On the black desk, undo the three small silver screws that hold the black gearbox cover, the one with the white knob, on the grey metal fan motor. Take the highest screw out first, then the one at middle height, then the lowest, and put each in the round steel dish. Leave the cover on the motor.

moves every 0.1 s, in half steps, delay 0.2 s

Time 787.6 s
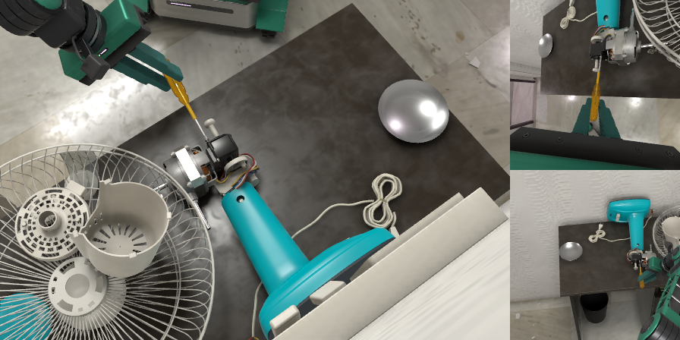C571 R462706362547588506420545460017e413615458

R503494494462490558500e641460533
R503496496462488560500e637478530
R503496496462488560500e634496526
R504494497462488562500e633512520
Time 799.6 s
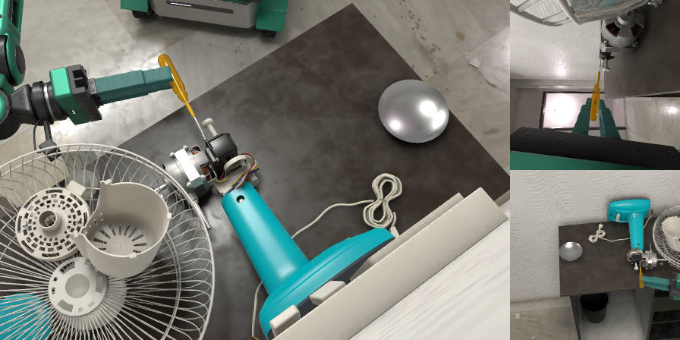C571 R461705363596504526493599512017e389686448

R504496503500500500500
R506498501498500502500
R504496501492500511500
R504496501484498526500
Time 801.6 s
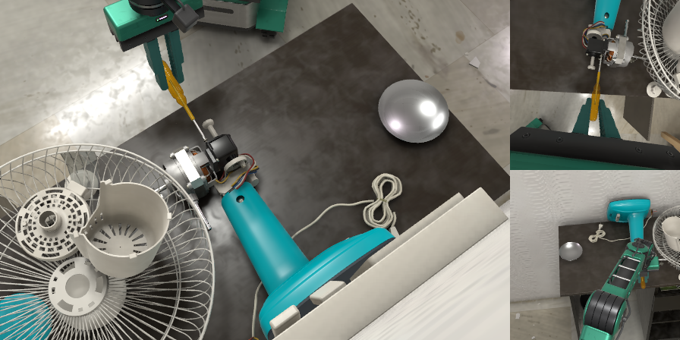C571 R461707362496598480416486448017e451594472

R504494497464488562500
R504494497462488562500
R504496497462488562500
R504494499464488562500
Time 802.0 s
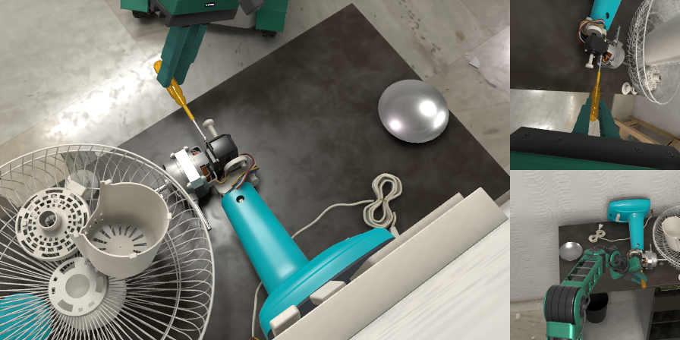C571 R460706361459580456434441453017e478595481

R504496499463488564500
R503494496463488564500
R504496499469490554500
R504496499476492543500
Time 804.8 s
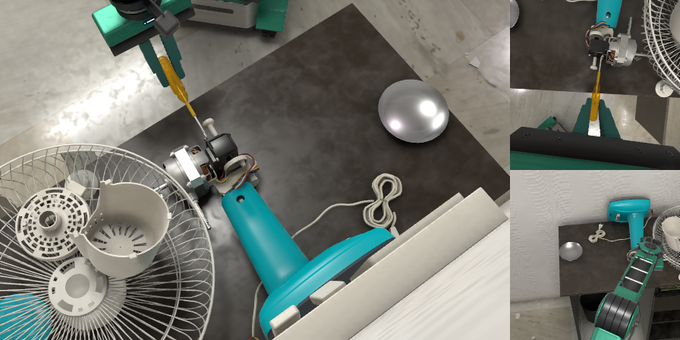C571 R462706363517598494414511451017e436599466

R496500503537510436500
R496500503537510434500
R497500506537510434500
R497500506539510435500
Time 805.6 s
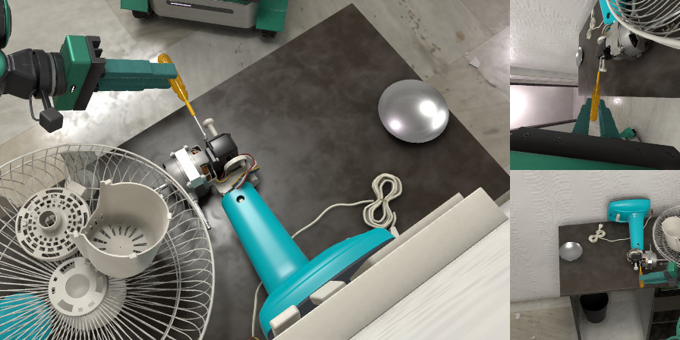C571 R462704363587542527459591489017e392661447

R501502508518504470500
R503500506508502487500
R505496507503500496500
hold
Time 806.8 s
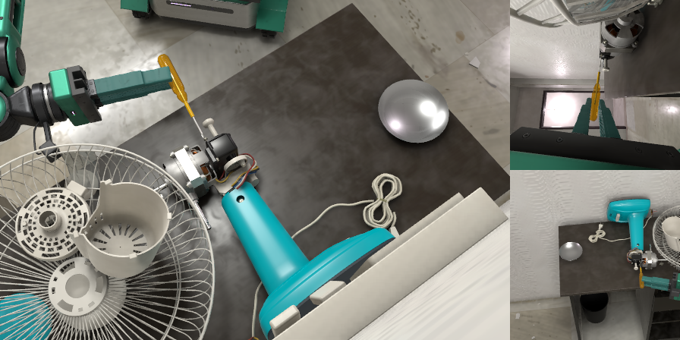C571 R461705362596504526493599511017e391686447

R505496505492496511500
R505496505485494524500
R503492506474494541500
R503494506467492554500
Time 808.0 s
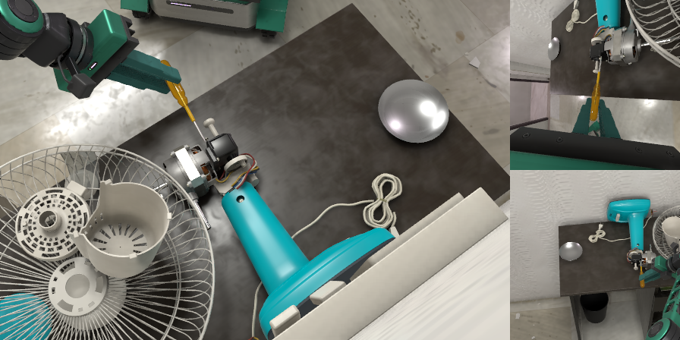C571 R461706361555582513425556464017e407625453

R502498502468488560500e651442534
R501498504468490558500
R504500503468490558500
R502500502468490556500
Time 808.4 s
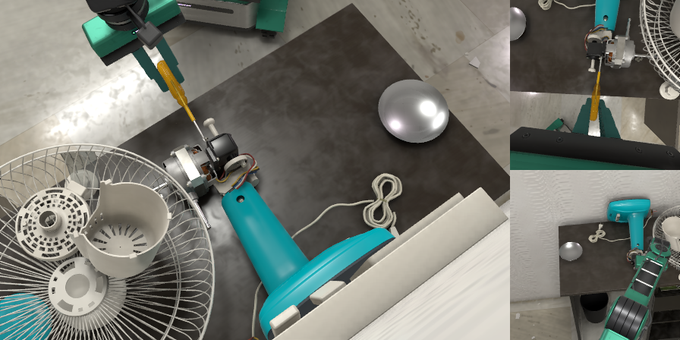C571 R461706361510599489414503450017e445596469

R502502502468490558500
R501502504466488560500
R503502504468488562500
R503500504468490562500
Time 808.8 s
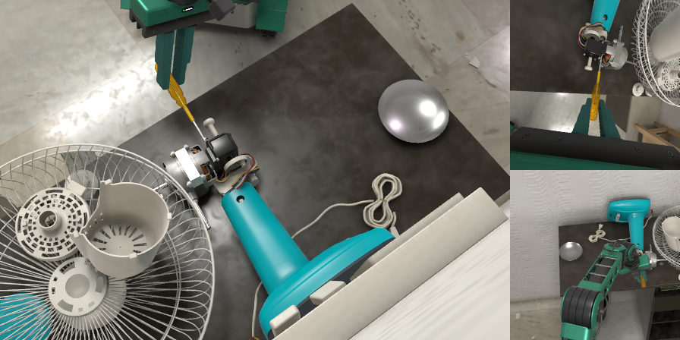C571 R461706361476592468422462450017e466593477

R504502503465492564500
R501502504465490564500
R503502504465490564500
R503502504465492564500
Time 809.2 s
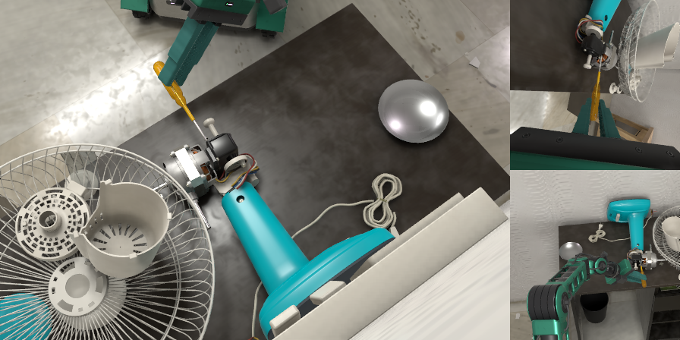C571 R461705361443558442456419463017e498606483

R503504504470492557500
R501504504476492545500
R501504504488496529500
R501504504496498514500
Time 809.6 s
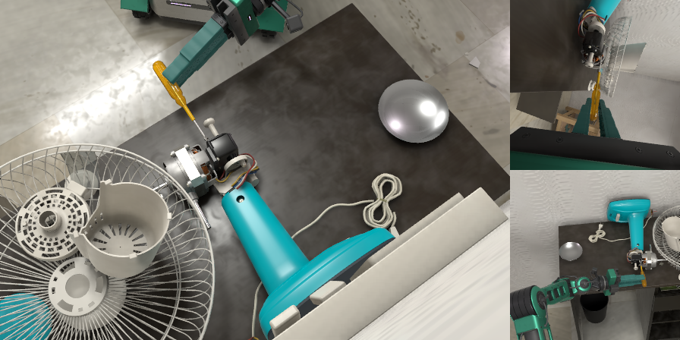C571 R461705361431520430491402482017e515625483

hold
hold
hold
R499502506502502500500
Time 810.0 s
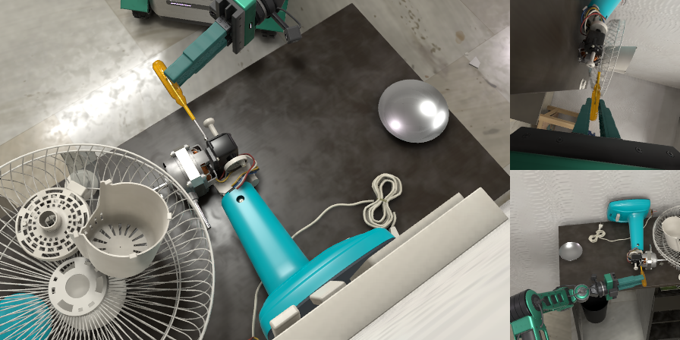C571 R461705361431506428503401489017e520635482

R499498508500502500500
R496496512502500500500
R494496515504500499500
R496500512510502487500
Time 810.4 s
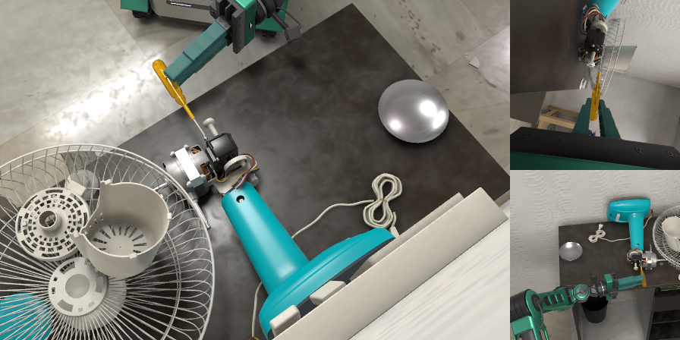C571 R461705361431506428503401489017e521635482

R499504506518506474500
R497504504528508455500
R499502504534510440500
R502498502539510433500
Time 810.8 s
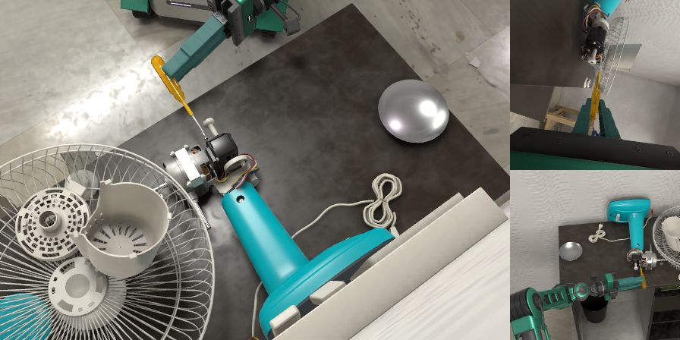C571 R460705363431517430494402482017e517626483

R504498503539508433500
R504498503539508433500
R504498503539508433500
R500496502537510434500
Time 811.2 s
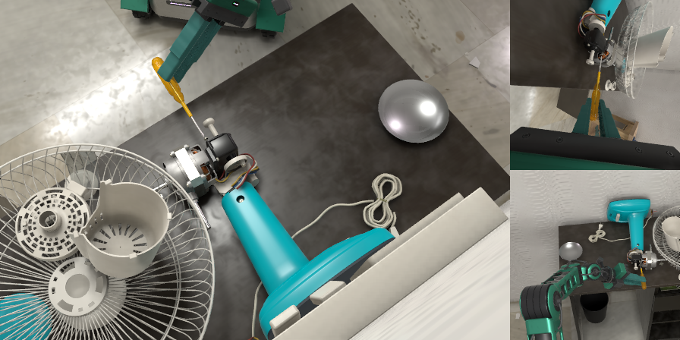C571 R460706363448568448447427458017e485597483

R502496502534508438500
R502500502534508442500
R498500502534508444500
R499500504532508444500
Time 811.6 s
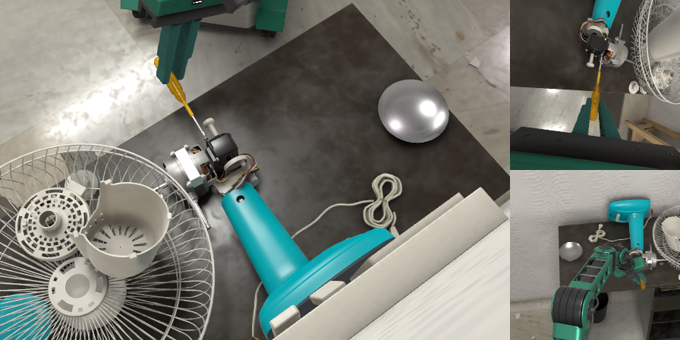C571 R461706363482594472420470448017e459592476

R499500504531508446500
R498502502532508444500
R500502502534508442500
R497500504536510438500
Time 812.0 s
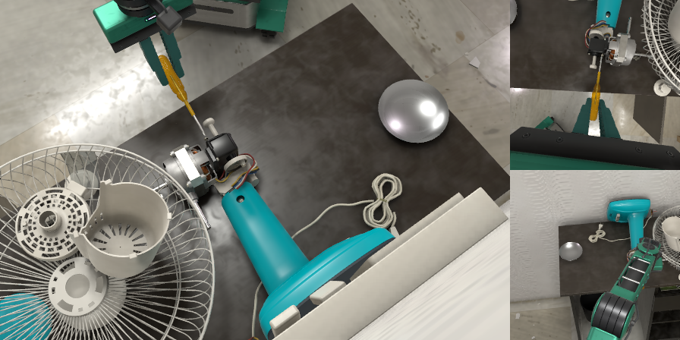C571 R461706363514599492414509450017e439598467

R497502504537510434500
R496502501537512434500
R497502504537512434500e415710442
R499502506539510435500
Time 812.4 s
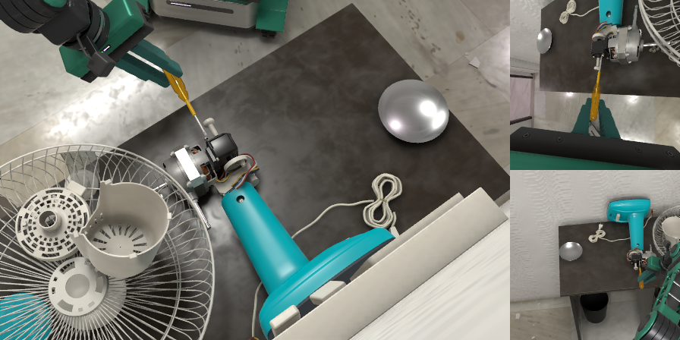C571 R462705363553584514424554463017e408622455

R501500508539510433500
R503502508541510433500
R501502508539510435500
R501504508533508448500
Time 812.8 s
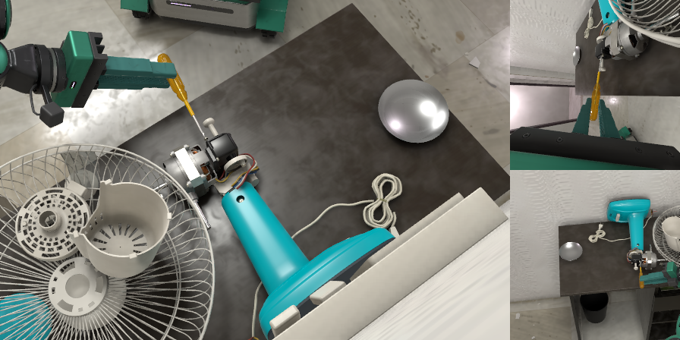C571 R461704363588540527461591490017e390665448

R501504508523506465500
R505502507
R505500505503502494500
R505498507500500498500
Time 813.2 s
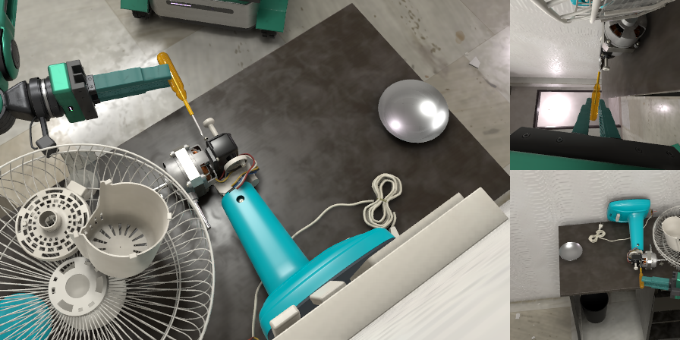C571 R461705364596505527492599511017e388684448

hold
hold
R501496506
R501496504
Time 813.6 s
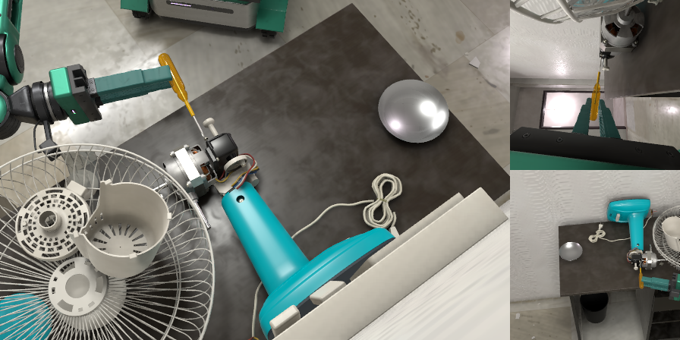C571 R461705364596503527493599511017e389685448

R504494503
R504494501
R504496501500498500500
R504498501500500500500
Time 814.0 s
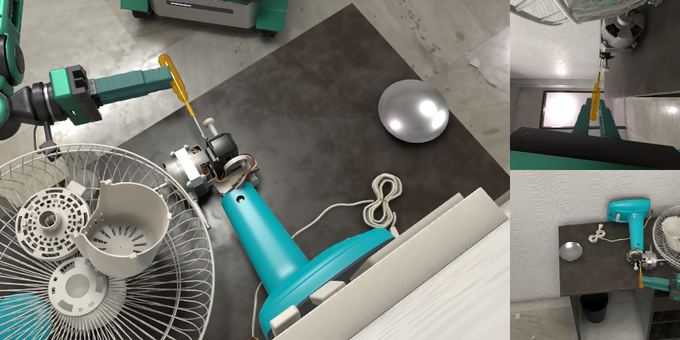C571 R462705363596504527493599511017e391685447

R506498501
hold
hold
hold
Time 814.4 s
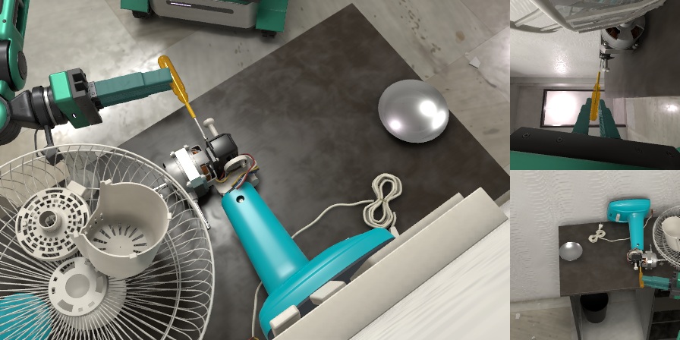C571 R462705362596503529493599511017e394685445

hold
hold
R504498503492502513500
R504498503484500526500
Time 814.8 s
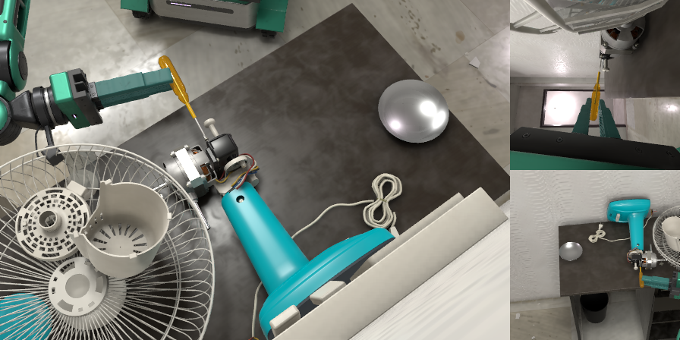C571 R462705362596503529493599511017e394685445

R506496501474498543500
R504498499467496554500
R504496499462494562500
R503498496460494559500
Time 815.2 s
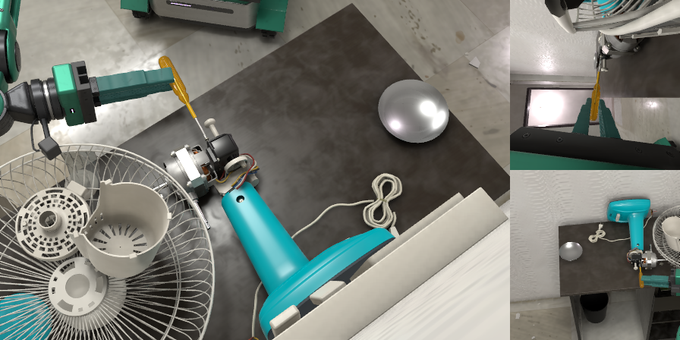C571 R462705362591528530471596498017e394667446

R504498497460494561500
R503500494460492559500
R503500494462492562500
R503500494460492561500
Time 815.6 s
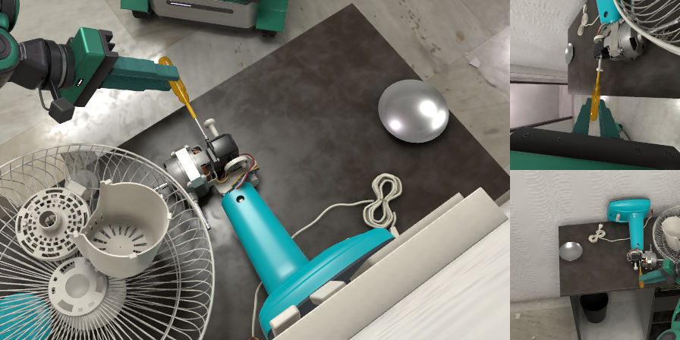C571 R462706362568571521435571473017e402634451

R503498494460492561500
R503498494462490562500
R503496494464490560500
R503494494464490558500e647460535
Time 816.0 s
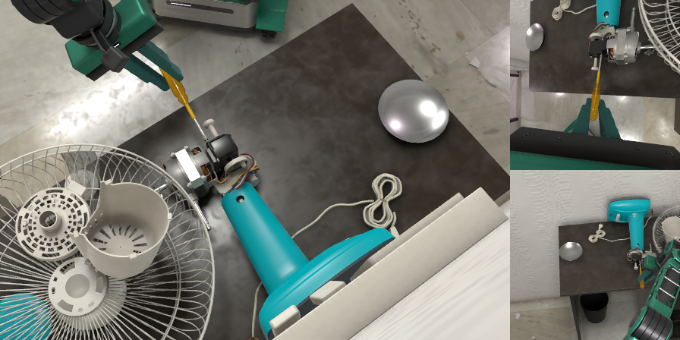C571 R461706362530595502415527455017e430604462

R503496494464488556500
R503496494465488554500
R504496497462488558500
R504496497462488562500
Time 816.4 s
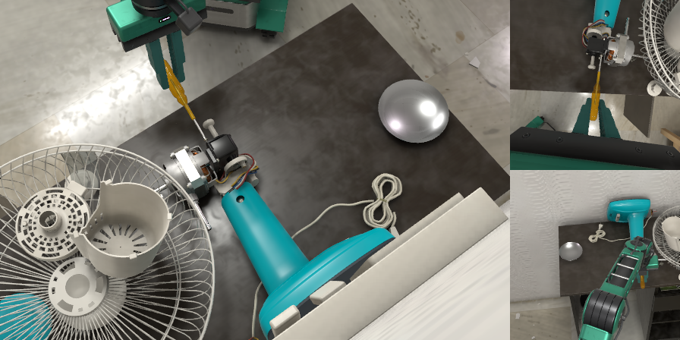C571 R461706362495598483415486449017e452595471

R504494497462488562500
R504494497464486562500
R504494497464486562500
R504496499463488564500
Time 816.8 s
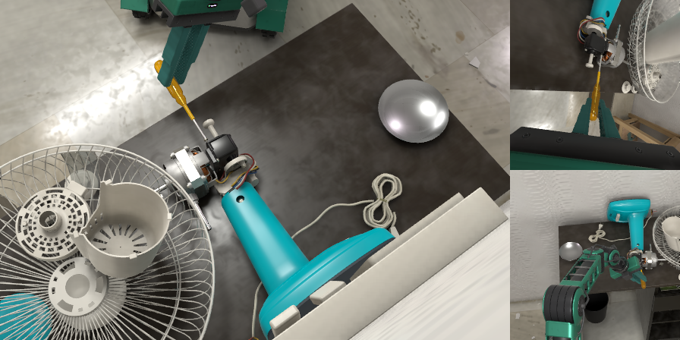C571 R461706362457580458434440454017e480596480

R504496499464488562500
R504496497466488562500
R504496497468488556500
R504498499476490543500
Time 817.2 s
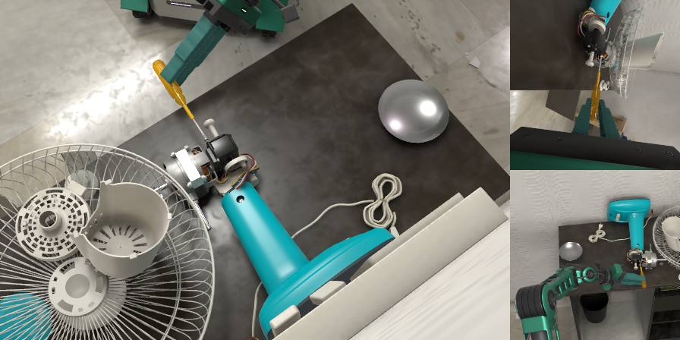C571 R460706362434542437471409470017e505612483

R504498499486494526500
hold
hold
hold
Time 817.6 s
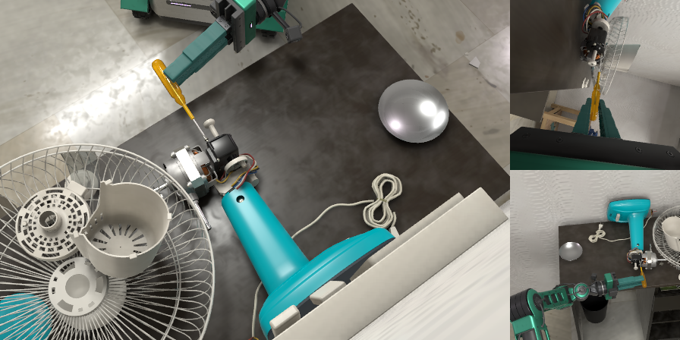C571 R460705361429507430503401487017e520635482

R500498502500498502500
R497498506500500500500
R497498508508502487500
R497498508518504472500
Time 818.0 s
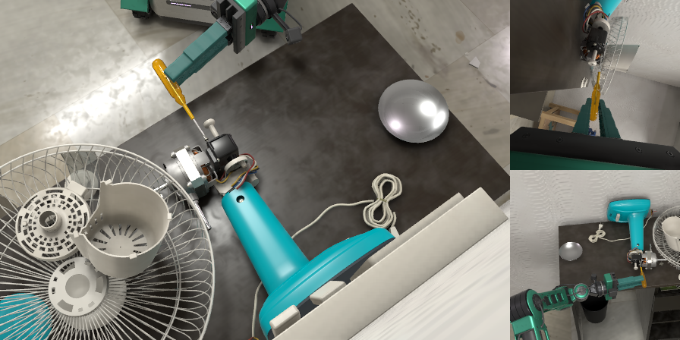C571 R460705361429507429503401487017e520635482

R497498506528506455500
R499500504536510440500
R502498502539510435500
R501496504539510433500
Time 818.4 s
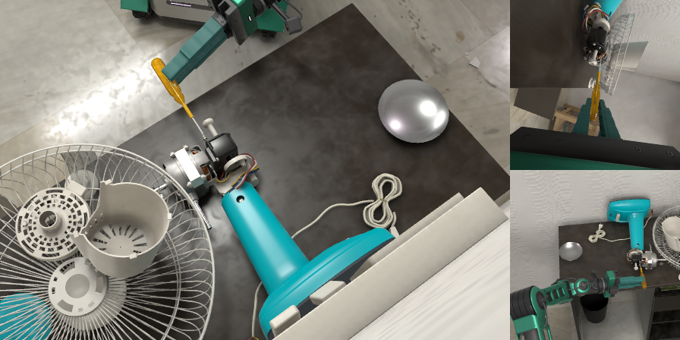C571 R460706362432533435479406473017e506613483

R502498502539510431500
R504498503539508433500
R502498502537508436500
R501496504534508440500
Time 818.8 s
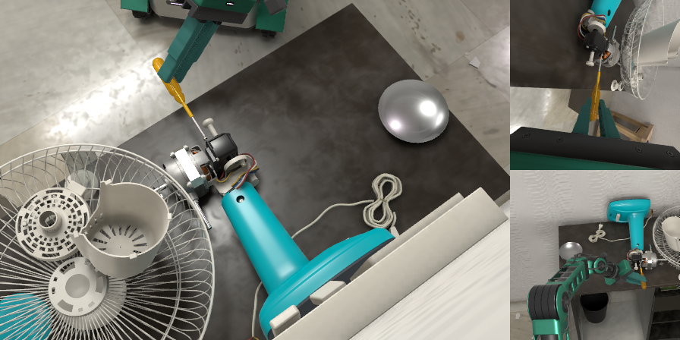C571 R460706363450573453442432456017e485598482

R500498502534508442500
R500498502532508444500
R500502502532508444500
R499502504532510444500
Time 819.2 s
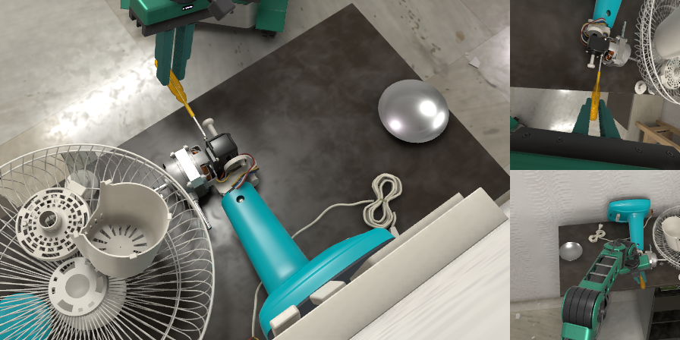C571 R461706363486596478418476448017e459594475

R497500504532510444500
R497500504534510440500
R498500502537510436500
R496502501539510435500
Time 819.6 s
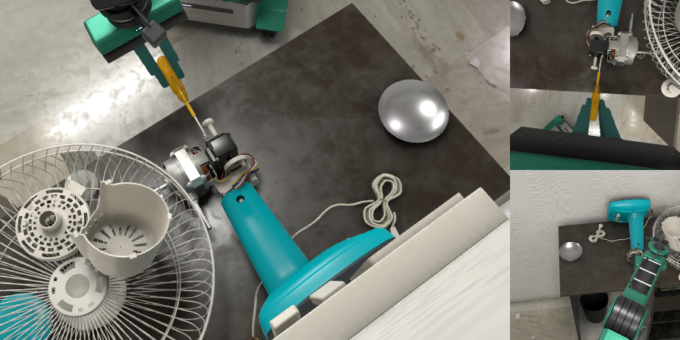C571 R462705363528596502415526454017e423609460

R497500504539512433500
R499500506539512433500
R497500508539510433500
R499504508539510433500
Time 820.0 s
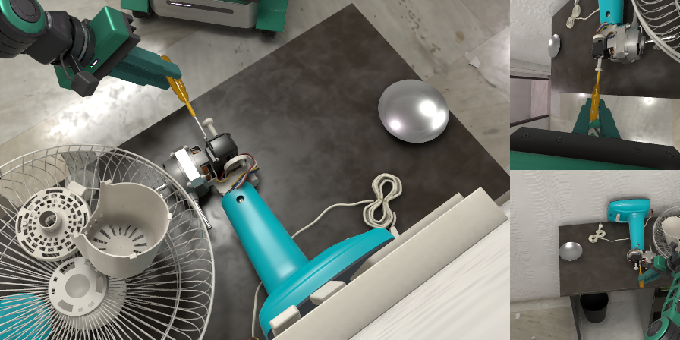C571 R462705363563575520431566470017e402633451

R501504510539510433500
R501504510536510438500
R501504510531508450500
R503500508520504468500
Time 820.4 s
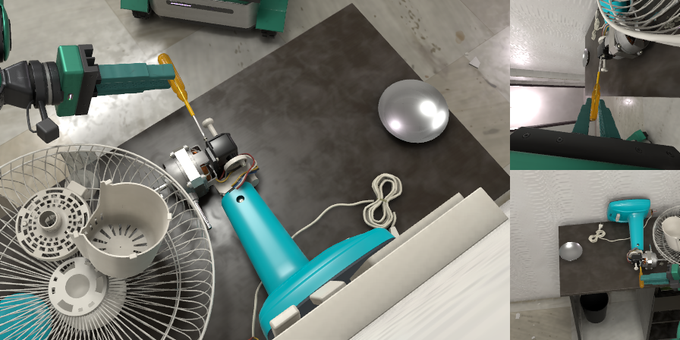C571 R461704363590532529468595495017e392668446

R505500509510502485500
R505498509
hold
hold
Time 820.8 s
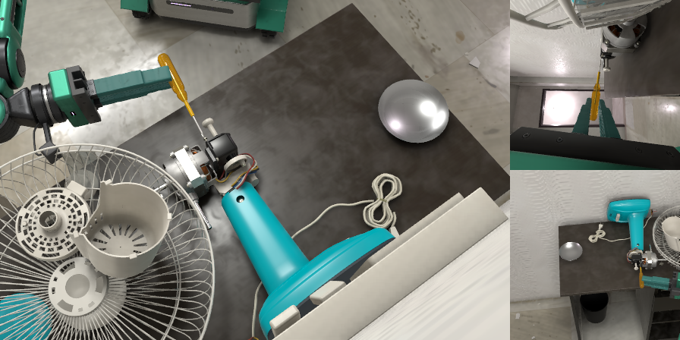C571 R461705363596503528493599511017e392685447

hold
R503498508500498500500
R501500510
R503500508
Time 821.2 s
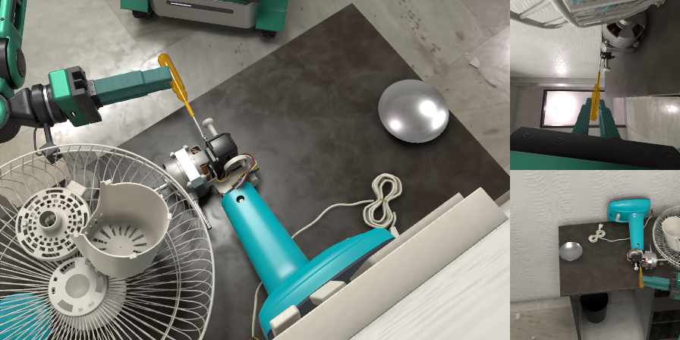C571 R461705363596503528493599511017e393685446

R503498506
R505496505
R505496505500500500500
hold
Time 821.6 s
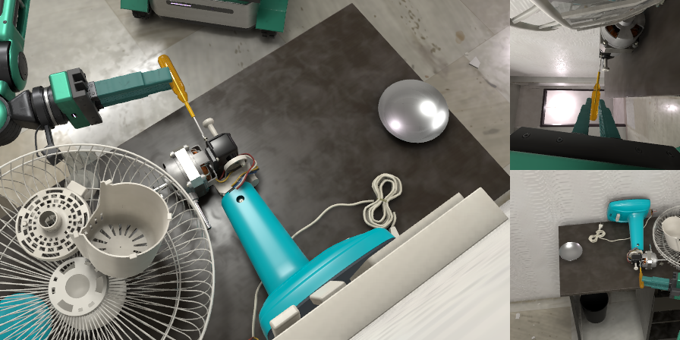C571 R461705363596503529493599511017e394686446

hold
hold
R505496507492502513500
R505498505484500526500
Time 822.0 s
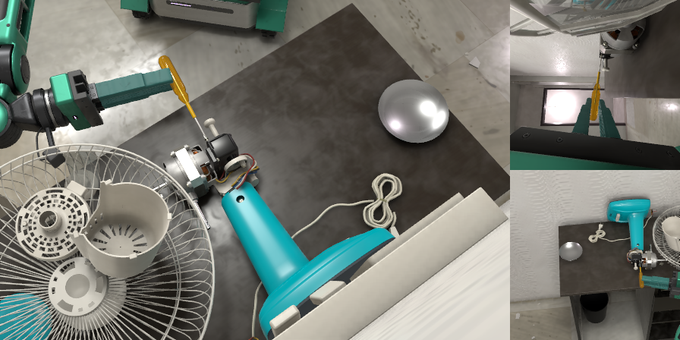C571 R462705362595503530493599511017e397686445

R506496503474498543500
R504498501467494554500
R504496499464494560500
R504498499462492562500
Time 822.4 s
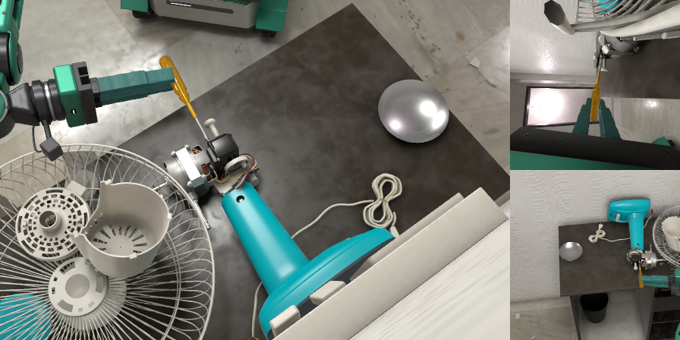C571 R462706363591528530471596498017e395668445

R504498499462492562500
R504498497462492560500
R503500496460492559500
R503500496460492561500
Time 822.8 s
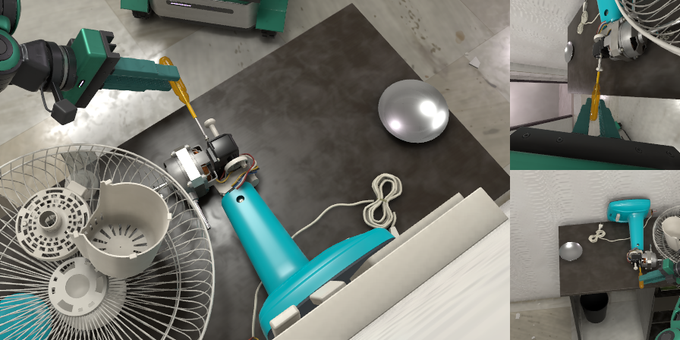C571 R462706363567571523434571473017e403635450

R503498496462490560500
R503496496464490560500
R503496496464490558500e648436538
R503494496464490556500
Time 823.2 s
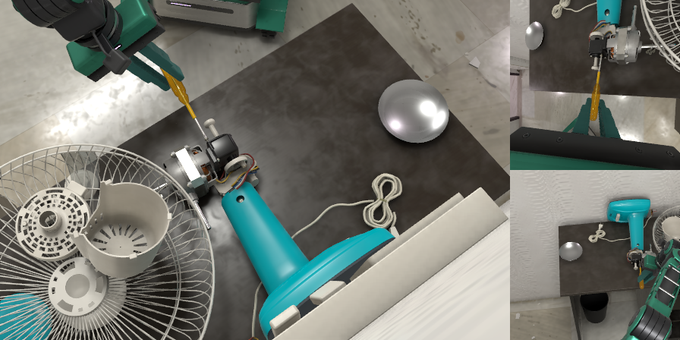C571 R462707362529596504415528455017e431605461

R503496496464488556500
R503494496464488556500
R503494496464488556500
R504494497464486560500
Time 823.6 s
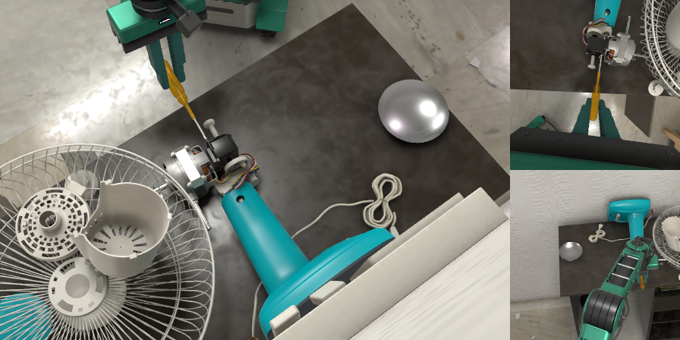C571 R461707362494599484415487449017e453596471

R504494499462486562500
R504494499461486563500
R504494499464486562500
R504496499464488562500
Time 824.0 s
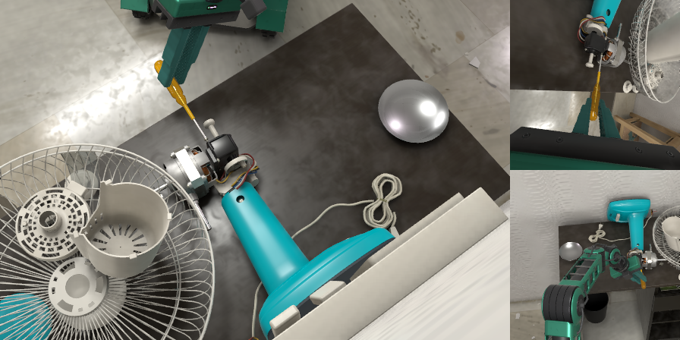C571 R461707362457581459434441453017e481597480

R504496499464488562500
R504496499465488564500
R506496499470488557500
R506496499476490545500
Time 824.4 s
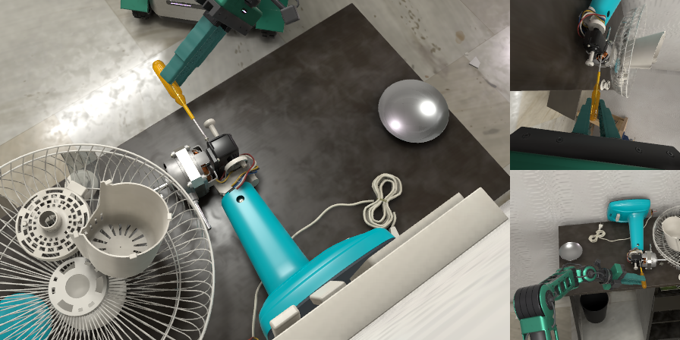C571 R460706362432537437475407473017e512620483

R506498499486492530500
hold
hold
hold
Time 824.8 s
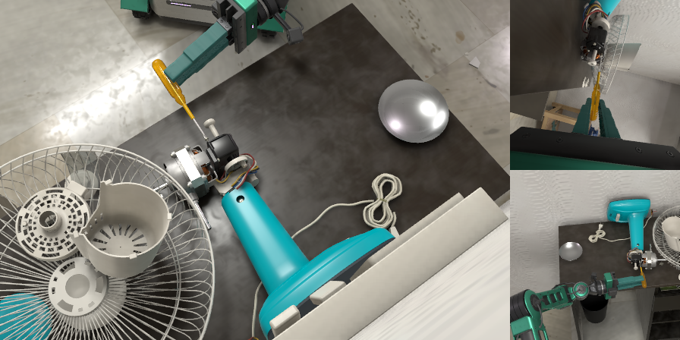C571 R460705362428507431502401487017e522636483

R501500504500498502500
R499498508502500500500
R499498510510502487500
R497498508518504472500
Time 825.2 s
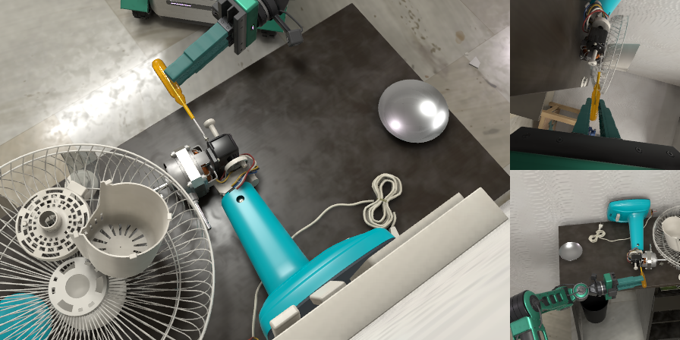C571 R461705362428506431504401488017e522637483

R497498506526508455500
R499500504536510440500
R502498502539510435500
R502498502539510433500
